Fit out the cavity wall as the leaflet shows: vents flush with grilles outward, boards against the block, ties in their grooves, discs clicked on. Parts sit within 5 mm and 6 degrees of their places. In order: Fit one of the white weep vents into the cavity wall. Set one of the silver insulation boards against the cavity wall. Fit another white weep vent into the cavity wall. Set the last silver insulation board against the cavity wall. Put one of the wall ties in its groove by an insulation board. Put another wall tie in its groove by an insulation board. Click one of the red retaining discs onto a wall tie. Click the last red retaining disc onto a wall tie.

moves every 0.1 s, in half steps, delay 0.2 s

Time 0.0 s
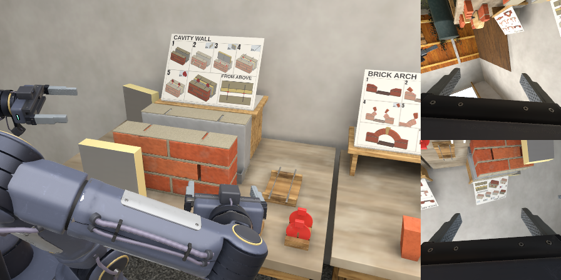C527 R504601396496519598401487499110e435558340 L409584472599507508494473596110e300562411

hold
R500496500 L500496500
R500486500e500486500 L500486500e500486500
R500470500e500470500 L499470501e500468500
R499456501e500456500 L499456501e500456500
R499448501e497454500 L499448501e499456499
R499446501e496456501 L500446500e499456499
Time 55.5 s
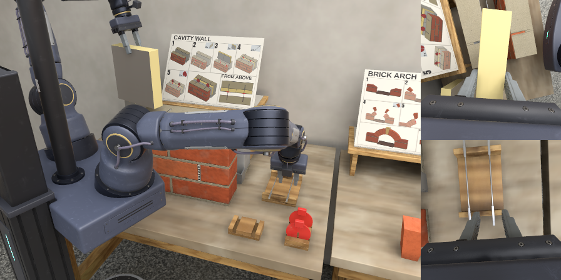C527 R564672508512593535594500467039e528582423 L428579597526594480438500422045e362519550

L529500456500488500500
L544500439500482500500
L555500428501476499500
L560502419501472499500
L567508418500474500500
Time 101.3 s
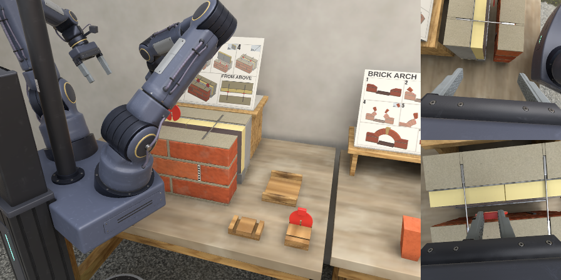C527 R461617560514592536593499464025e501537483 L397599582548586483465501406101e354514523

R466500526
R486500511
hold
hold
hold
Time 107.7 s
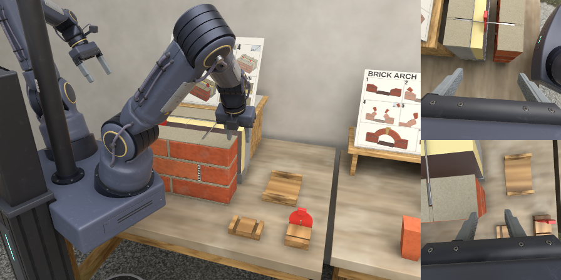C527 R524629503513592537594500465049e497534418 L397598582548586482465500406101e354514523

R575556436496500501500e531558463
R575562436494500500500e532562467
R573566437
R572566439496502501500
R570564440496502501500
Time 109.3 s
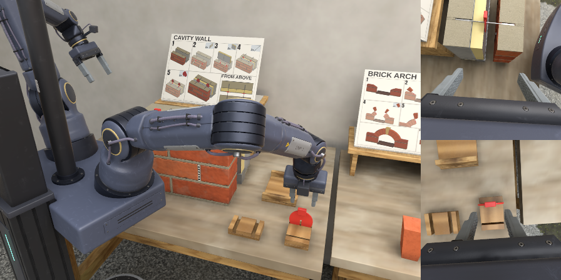C527 R566663467511594531594500465049e512570400 L397598582548586482465501406101e354514523

hold
hold
R497498500499500501500
hold
R499500501
R500508506
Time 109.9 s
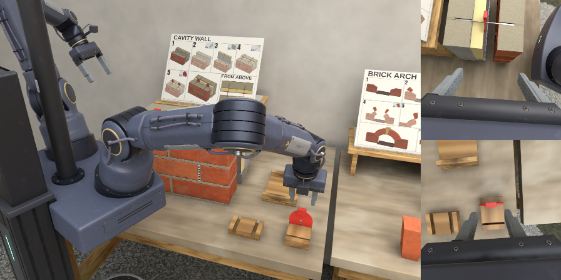C527 R566663468511595530594501465049e512570400 L397598582548586482465501406101e354514523

R503518511501500499495
R504534516
R506550520
R504548516499500499500
R500534508
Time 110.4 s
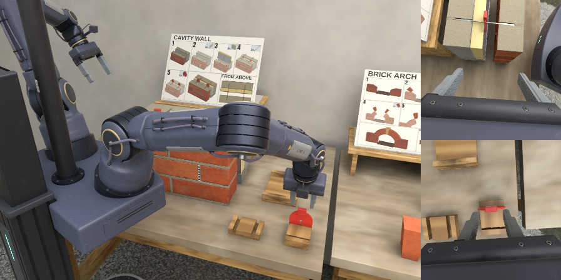C527 R567668470511594531594501465044e514572402 L397598582548586482465501406101e354514523

R497514500
R497504497500500500500
R499498499
R500498500500500500468
hold
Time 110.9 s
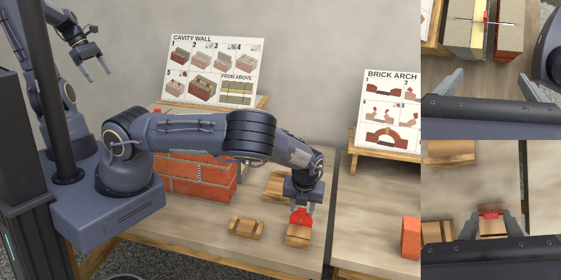C527 R568675472511595530594500465044e518577404 L397598582548586482465501406101e354514523

hold
R497498500
hold
hold
hold
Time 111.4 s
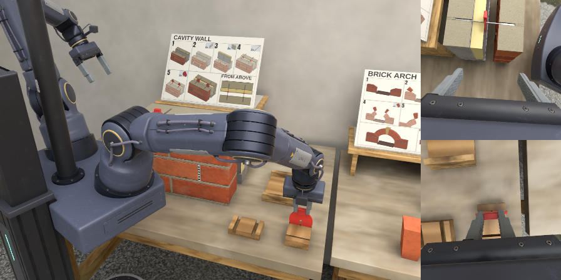C527 R568675472511595530594500465025e518577405 L397598582548586482465501406101e354514523

hold
R499486499e496500493
R499472499
R499458499
R497444500
R494422503
R487406507
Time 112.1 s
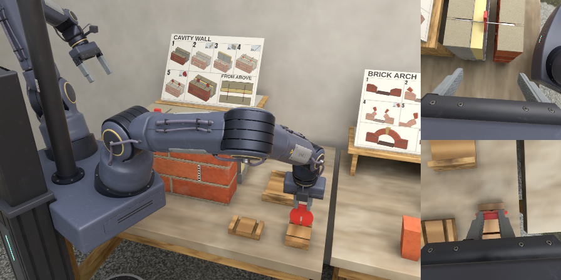C527 R568670472511595530594500465025e516575404 L397598582548586482465501406101e354514523

R472400520e469436500
R451408533e467438504
R439414541
R434418544
R432420548
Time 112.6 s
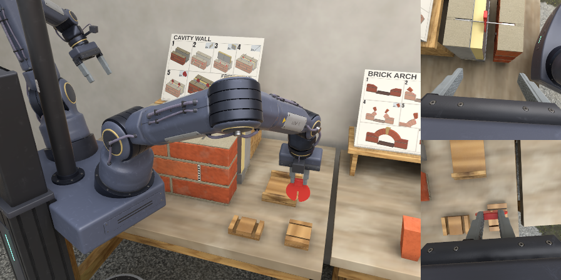C527 R562647476512595530594500465025e509559404 L397599582548586482465500406101e354514523

R432422548
R434424547e462444521
R431426553e463448523
R431436561e472454531 L499500499
R430448571e480460540
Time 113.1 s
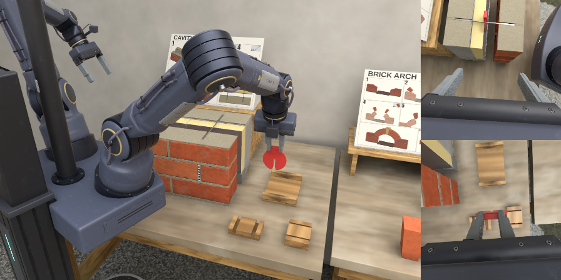C527 R545627488512595530594500465025e499541410 L397598582548586482465501406101e354514523

R433462580e497472545
R435476585e516486549
R438490591e533498555
R441500594e544510563
R442506595e550516572
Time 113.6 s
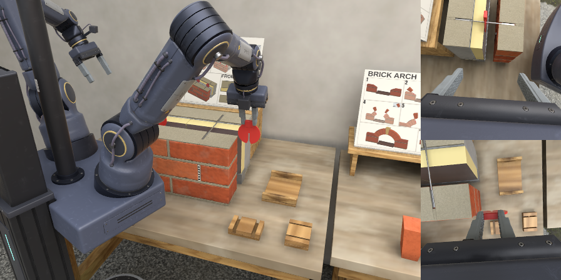C527 R527615507511595530594500465025e496532421 L397599582548586482465501406101e354514523

R442506595e548518579
R441506596e544520589
R442506592e536522592
R447504588e527522589
R451504578e517520585
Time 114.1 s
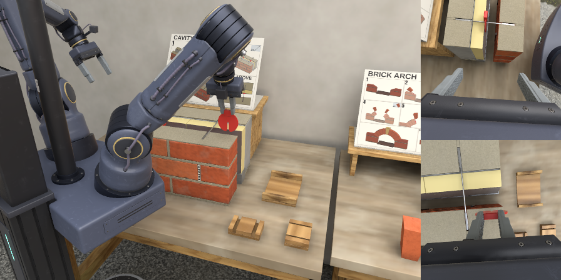C527 R513616533511595530594500465025e508536441 L397599582548586482465501406101e354514523

R465502555e509514559
R476500535e506508540
R489498514e502504518
Re500502506
hold
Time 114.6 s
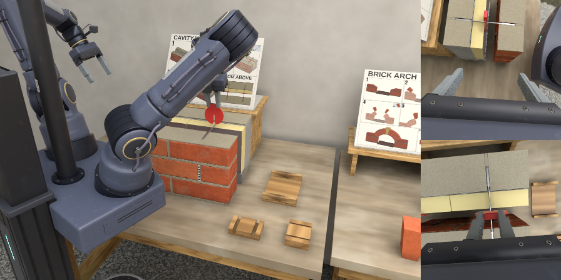C527 R502617551511595530594500465025e513540459 L397599582548586482465501406101e354514523

hold
R499500499500502500500
hold
R500504497
R500510497
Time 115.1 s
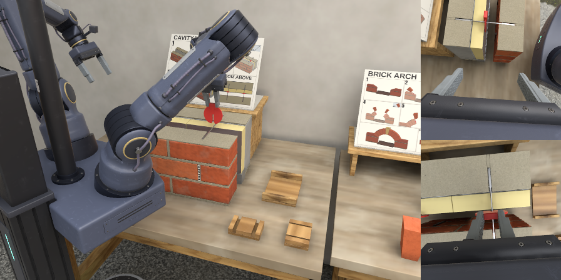C527 R502617551511595530594500465025e513540460 L397599582548586482465501406101e354514523

R500518497
R500522497
R500526497500500500500
R497530497
R499532499
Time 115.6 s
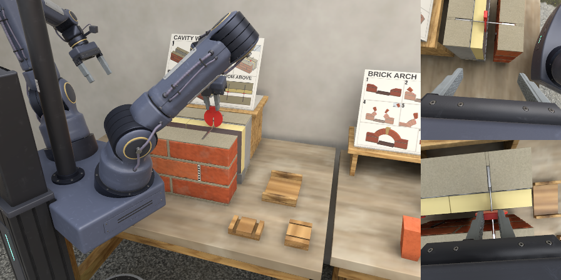C527 R502621551511595530594500465025e513541461 L397599582548586482465501406101e354514523

R499530499
R500528497
R499524499
R499522496e510516507
R500530497
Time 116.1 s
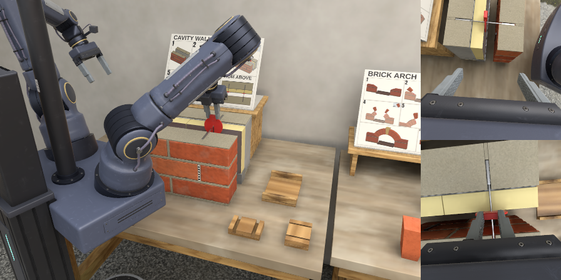C527 R502629551511595530593500464025e515544463 L397599582548586482465501406101e354514523

R500530497
hold
R500530497
hold
hold
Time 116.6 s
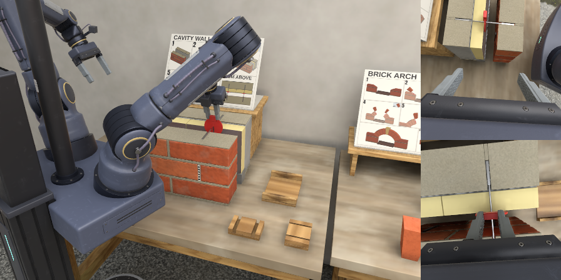C527 R502629551513594531593499464025e515544464 L397599582549586482465501406101e354514523

R500522497
R500512497497500503500
R500504497500500503500
R500496497501500501500
R497494497
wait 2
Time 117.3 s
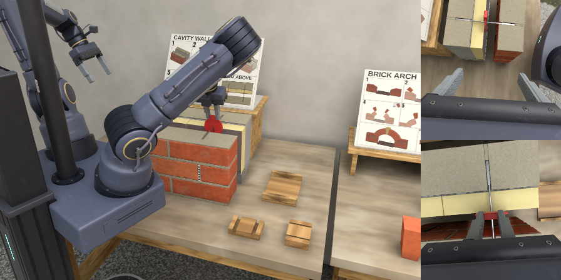C527 R502629551512594532593500464025e515544463 L397599582548586482465500406101e354514523

R500498497
hold
R500502497
R499504499500500500517
R499504499
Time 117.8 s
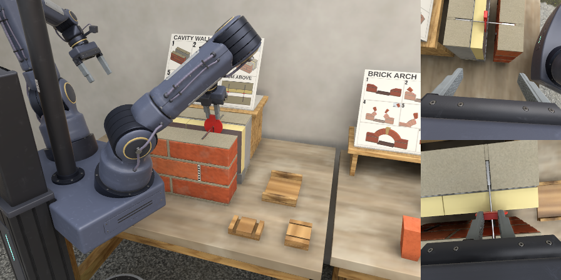C527 R502629551512594532593500464025e515544462 L397599582548586482465501406101e354514523

hold
hold
hold
hold
R499496499
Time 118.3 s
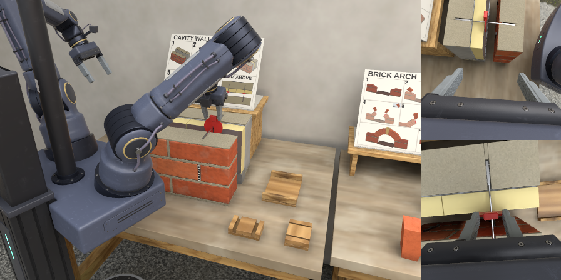C527 R502629551512594532593500464042e515544463 L397599582548586482465501406101e354514523

R499488499
R500474497500500500503
R503454486
R508440469500500500514
R515452439e478468428
R522470412500500500511e471468407
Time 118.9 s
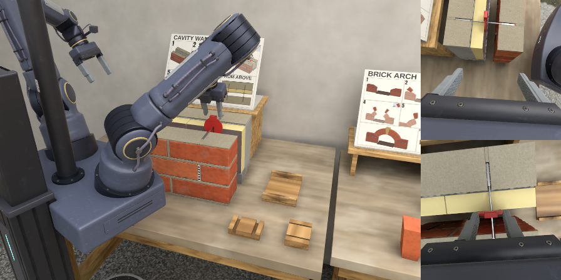C527 R502624550512594532593500464045e514542460 L397599582548586482465500406101e354514523

R528480398e460466398
R528482395500500500511e443462398
R526482397
R526484399500500500509e398448427
R522486415e391446460
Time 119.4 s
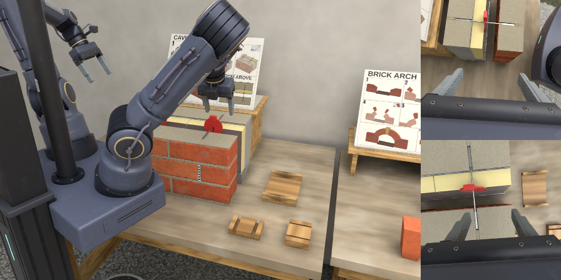C527 R508615529512594532593500464078e504532437 L397599582548586482465500406101e354514523

R517488429e384444492
R512492442497500500503e388448525
R511496458e403456544
R507496476500500500500e435474537
R503494489
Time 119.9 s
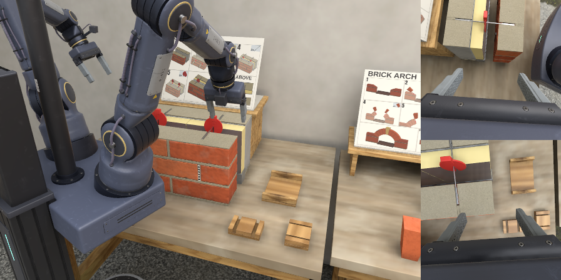C527 R513612508512594532593500464090e475518429 L397599582548586482465501406101e354514524

hold
hold
hold
hold
R499500499
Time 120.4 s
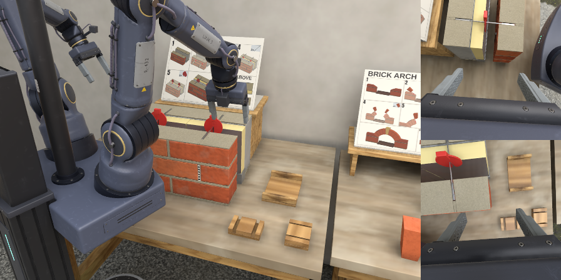C527 R514612505512594532593500464090e466515434 L397599582548586482465501406101e354514523

R500502497
hold
hold
hold
hold
hold
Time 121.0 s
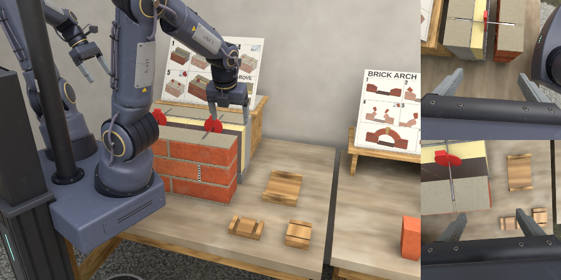C527 R514612505512594532593500464090e467515434 L397599582548586482465501406101e354514523

hold
hold
hold
hold
hold
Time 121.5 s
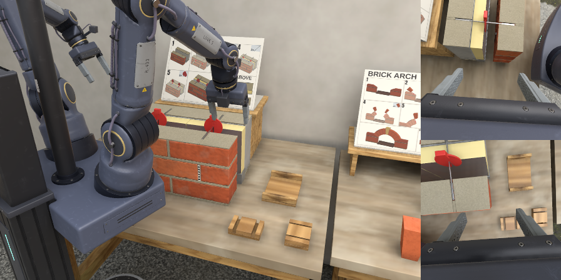C527 R514612505512594532593500464090e467515434 L397599582548586482465501406101e354514523

hold
hold
hold
hold
hold
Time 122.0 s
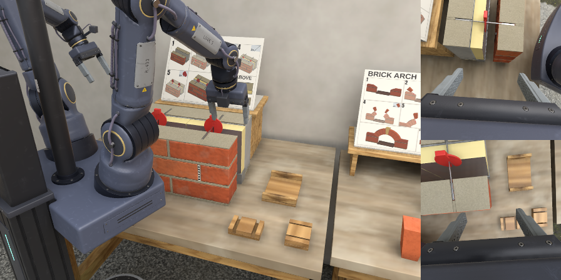C527 R514612505512594532593500464090e467515434 L397599582548586482465501406101e354514523

done
